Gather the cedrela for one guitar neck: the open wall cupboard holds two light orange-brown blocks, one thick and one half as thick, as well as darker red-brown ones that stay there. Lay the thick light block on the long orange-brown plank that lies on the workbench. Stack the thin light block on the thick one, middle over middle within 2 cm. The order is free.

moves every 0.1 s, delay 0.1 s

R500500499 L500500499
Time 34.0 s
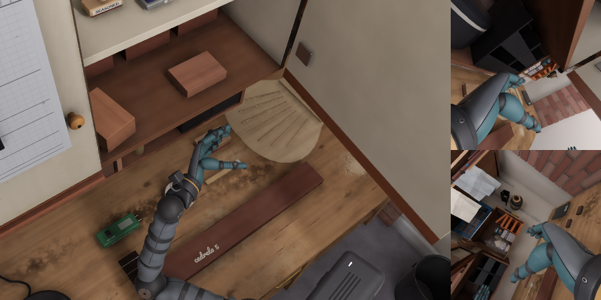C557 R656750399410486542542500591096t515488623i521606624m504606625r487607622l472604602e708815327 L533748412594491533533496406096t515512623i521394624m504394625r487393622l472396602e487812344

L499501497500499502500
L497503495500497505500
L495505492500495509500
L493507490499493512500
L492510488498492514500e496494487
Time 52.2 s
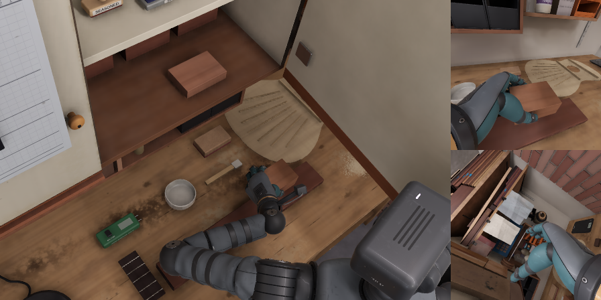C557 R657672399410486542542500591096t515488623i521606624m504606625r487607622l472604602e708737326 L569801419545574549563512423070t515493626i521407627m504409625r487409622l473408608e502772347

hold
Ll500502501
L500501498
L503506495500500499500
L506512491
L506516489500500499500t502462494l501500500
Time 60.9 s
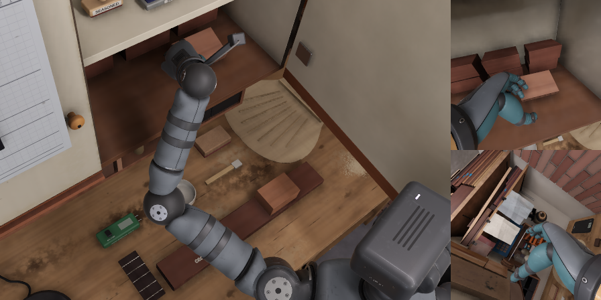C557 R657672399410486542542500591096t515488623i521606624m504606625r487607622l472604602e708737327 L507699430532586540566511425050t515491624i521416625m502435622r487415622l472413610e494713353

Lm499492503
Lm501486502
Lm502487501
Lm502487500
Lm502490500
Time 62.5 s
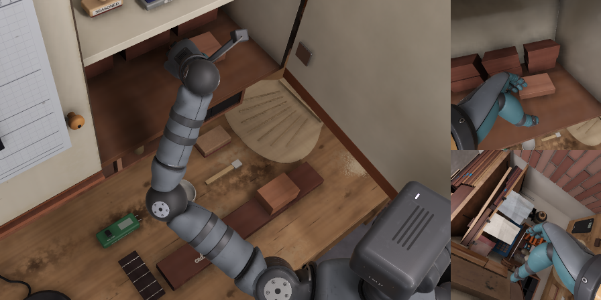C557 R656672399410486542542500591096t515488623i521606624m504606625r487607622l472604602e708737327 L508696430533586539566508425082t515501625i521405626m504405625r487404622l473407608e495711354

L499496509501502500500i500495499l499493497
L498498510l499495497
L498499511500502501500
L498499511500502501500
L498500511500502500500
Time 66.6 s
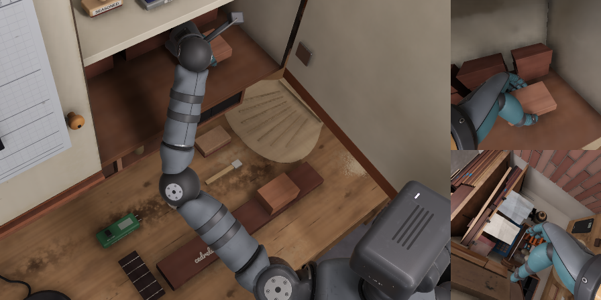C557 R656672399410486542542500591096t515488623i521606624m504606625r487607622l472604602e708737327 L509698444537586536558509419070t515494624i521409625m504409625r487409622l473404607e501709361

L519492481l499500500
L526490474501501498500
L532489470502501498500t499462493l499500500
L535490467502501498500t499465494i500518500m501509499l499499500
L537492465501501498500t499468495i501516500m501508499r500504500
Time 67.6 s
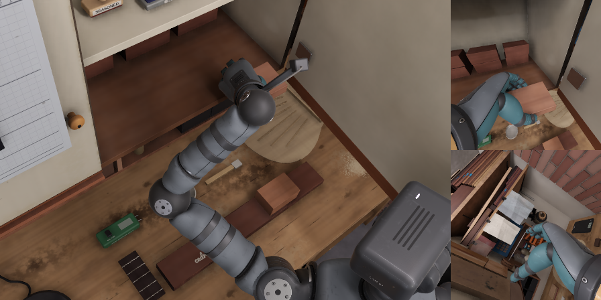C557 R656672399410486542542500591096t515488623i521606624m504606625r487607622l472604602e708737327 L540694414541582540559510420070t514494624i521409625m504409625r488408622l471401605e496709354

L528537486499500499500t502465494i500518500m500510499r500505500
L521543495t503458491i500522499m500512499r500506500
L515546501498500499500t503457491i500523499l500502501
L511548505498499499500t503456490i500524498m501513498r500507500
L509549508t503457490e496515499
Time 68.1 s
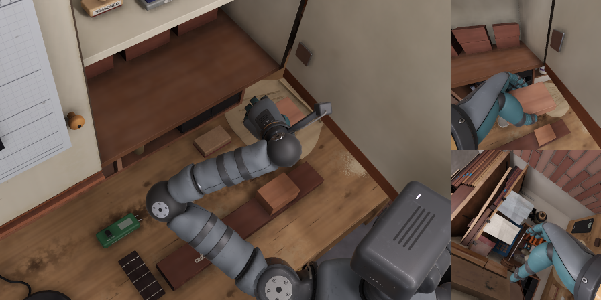C557 R657672399410486542542500591096t515488623i521606624m504606625r487607622l472604602e708737327 L554715408542582540559509420069t514493625i521409626m504409625r488409621l472402606e494715355

L508548509499499500500t502461492i500522499m501512499r500506500l499501501e497515501
L507548510t502465494i500518499m500510499e499515503
L507548510499499501500t501469496i500516500m500509500r500505500e500515506
L507548510499499501500t500472496i500514500m500508499r500504500e504513509
L508548510499499501500t500475497i500513500m500507499
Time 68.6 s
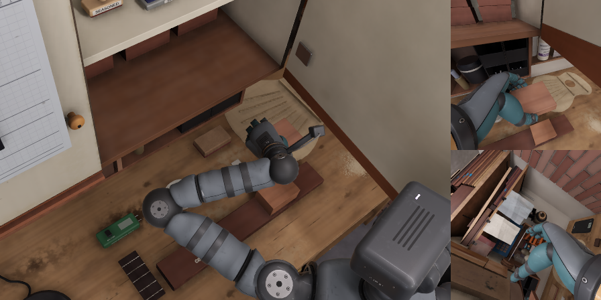C557 R657672399410486542542500591096t515488623i521606624m504606625r487607622l472604602e708737327 L559745414540583539561507421070t516494625i521409625m504409625r488409621l472403606e493725356

L508548509499498501500t499476497
L509548508499498501500t500474497
L510547507500498502500t500472497i500515500m500508500
L512547506500497502500t500470496e515517521
L512544504500497502500t500469496i500516500
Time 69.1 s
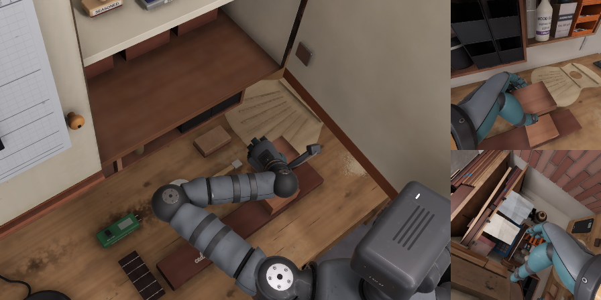C557 R657672399410486542542500591096t515488623i521606624m504606625r487607622l472604602e708737327 L564769419538584539563507423070t516494624i521409625m504409625r488409621l472403606e497732363

L512539502500498502500t500468495
L510532500500498502500i500517500m501509499r500505501
L508523500
L506515499500499501500r500504500l500499500
L503509499
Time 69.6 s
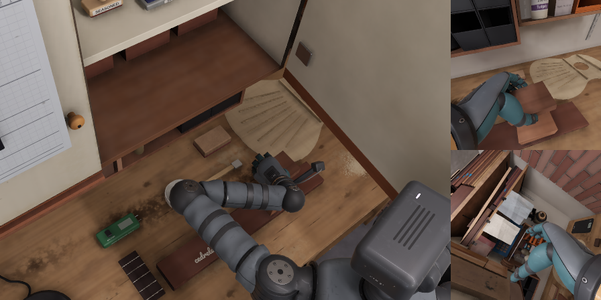C557 R657672399410486542542500591096t515488623i521606624m504606625r487607622l472604602e708737327 L571790421533585540566509425070t516494624i521409625m504409625r488409622l472403606e506742371

L501504499t500469496i500516500m500508499r500503500l500499499
Lt500470496r500504500l500497499
hold
Li499515500r500504500l501511504
Lt501471496l500498499
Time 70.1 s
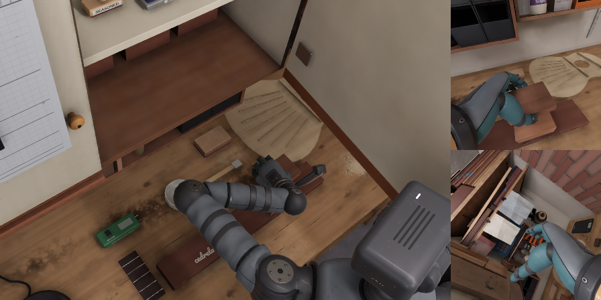C557 R657672399410486542542500591096t515488623i521606624m504606625r487607622l472604602e708737327 L572792421532586540566510426070t515494624i522409625m504409625r488409622l472401605e508744372

Ll500497499
Ll500506502
L498499498i500515500l501500500
Ll500501501
Lt498471496r500504500l500501500
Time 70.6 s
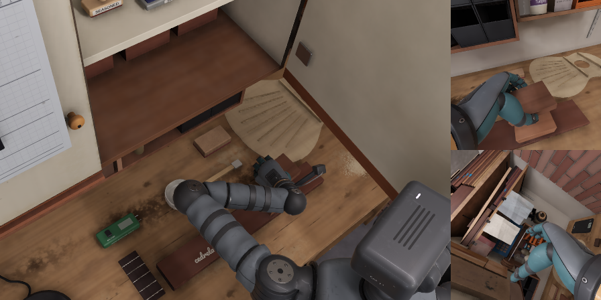C557 R657672399410486542542500591096t515488623i521606624m504606625r487607622l472604602e708737327 L571792420532586540566510426070t516494624i521409625m504409625r488409622l473403606e507743372

Lr500504500l500501500
Ll500503501
L500501498500500501500l500507503
L503507495499502502500e504500504
L506513492498503502500e506502505
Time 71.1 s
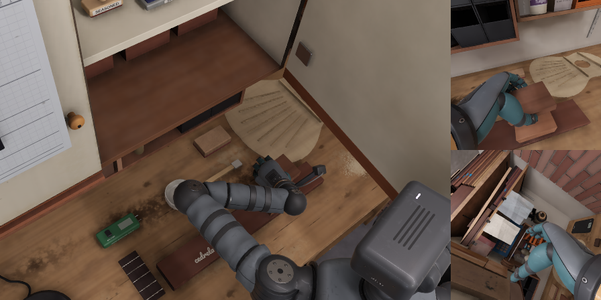C557 R657672399410486542542500591096t515488623i521606624m504606625r487607622l472604602e708737327 L572793420532586540566510425070t515494624i521409625m504409625r487409622l472406607e508744372

L506516492498503502500l501500500
L506518493498503502500
L504516495499502501500
L502514496499502501500l499500500
L500511497t498472497
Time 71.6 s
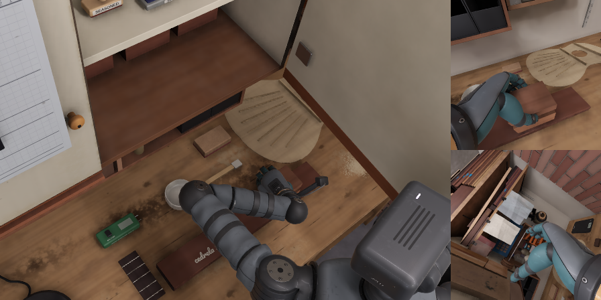C557 R657672399410486542542500591096t515488623i521606624m504606625r487607622l472604602e708737327 L575802417531588535561510422070t516494624i521410625m504410625r487410622l473405607e511747374

L500508498t499479499i500511501m500505500r500503500l499500500
L500504498t499493500i500504500m500502500r500501500l501500500
L499502498t500501500i500499500m500499500r500499500
Li500499500m500499500r500498500l500499500
Lt500501500i500498500m500498500r500498500l499498499
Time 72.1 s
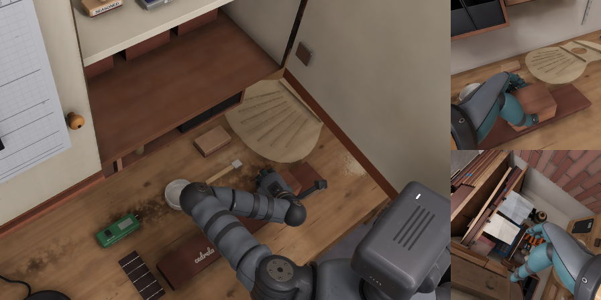C557 R657672399410486542542500591096t515488623i521606624m504606625r487607622l472604602e708737327 L575805416531589535561510421073t516496624i521408625m504409625r487409622l474405607e511749374

Lt500501500i500498500m500497500r500497500l499498499
Lt500506500i500495500m500494500r500494500l499497498
Lt499511500i500494501m500492500r500491500l498491496
Lt499508500i500495500m500495500r500495500l498491495
Lt499502500i500499500m500499500r500499500l498492495
Li500501499l499497499
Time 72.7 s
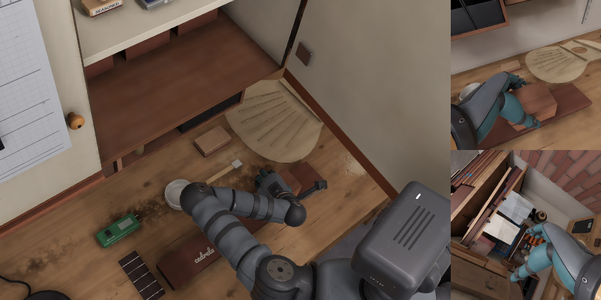C557 R657672399410486542542500591096t515488623i521606624m504606625r487607622l472604602e708737327 L575805416530589535561510421092t515507624i521400626m504400625r487400622l473399604e511749374

Li500496498l499500500
Li500494498l500502501
Ll500503502
Li500495498l500503502
Li500496498
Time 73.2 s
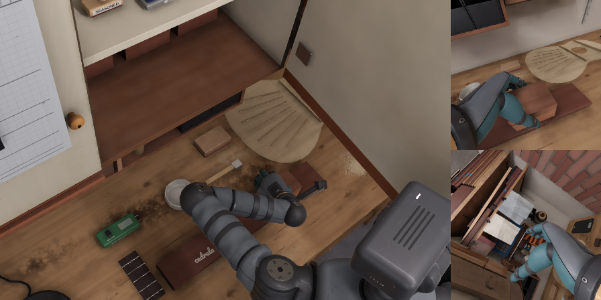C557 R657672399410486542542500591096t515488623i521606624m504606625r487607622l472604602e708737327 L575805416531589535561510421088t515505625i521403627m504401625r487401622l472399604e511749374

L499500499
hold
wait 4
L499494498t500507499i501491498m500493500r500493500l500495497
L498487497
L497481496m500494500r500494500e496489500
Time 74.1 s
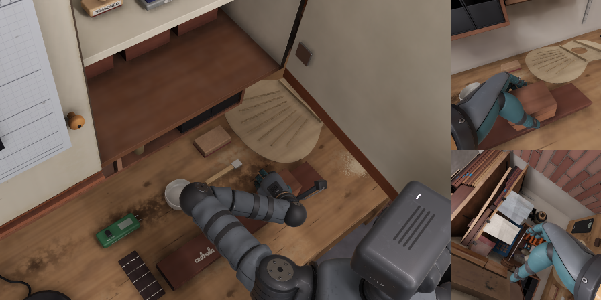C557 R657672399410486542542500591096t515488623i521606624m504606625r487607622l472604602e708737327 L575804416530589535561510421096t515509624i521400626m504397626r487397622l472399604e511748374

L496476496i500496499e495485500
L496470496
L496466496
L495466496
L495469496
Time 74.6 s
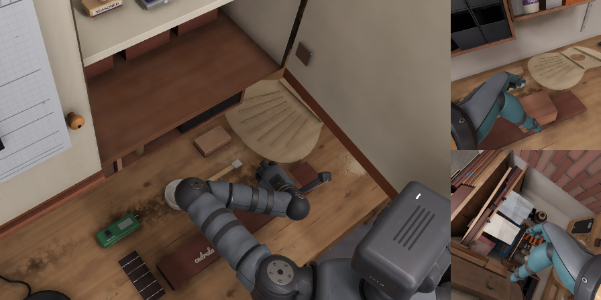C557 R657672399410486542542500591096t515488623i521606624m504606625r487607622l472604602e708737327 L573790414531589535561510421096t515512623i521394624m504394626r487393622l473398604e508741373

L496474496
L497480497e497486499
L498489499e500491500
hold
hold
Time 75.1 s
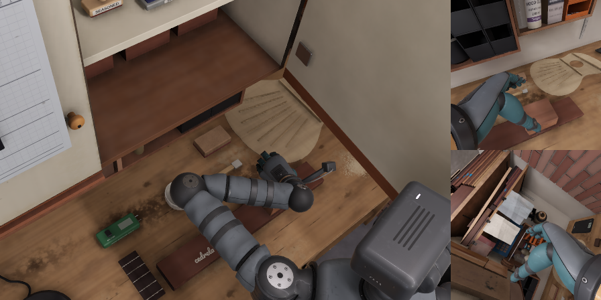C557 R657672399410486542542500591096t515488623i521606624m504606625r487607622l472604602e708737327 L571778413530589535561510421096t515512623i521394624m504394626r487393622l473398604e506735372

hold
hold
hold
hold
hold
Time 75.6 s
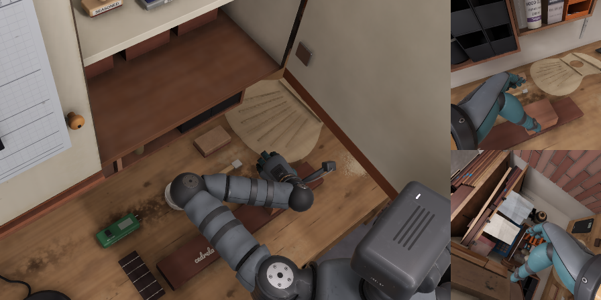C557 R657672399410486542542500591096t515488623i521606624m504606625r487607622l472604602e708737327 L571778414530589535561510421096t515512623i521394624m504394626r487393622l473398604e506735372

hold
hold
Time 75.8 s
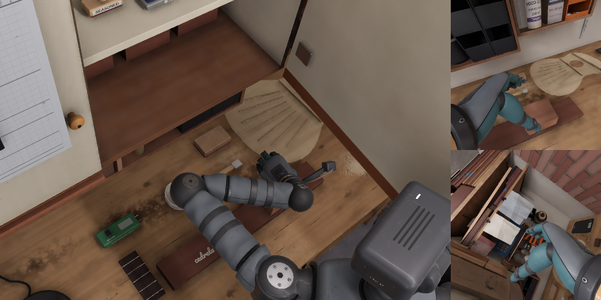C557 R657672399410486542542500591096t515488623i521606624m504606625r487607622l472604602e708737327 L571778414530589535561510421096t515512623i521394624m504394626r487393622l473398604e506735372

hold
hold
hold
hold
hold
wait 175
done
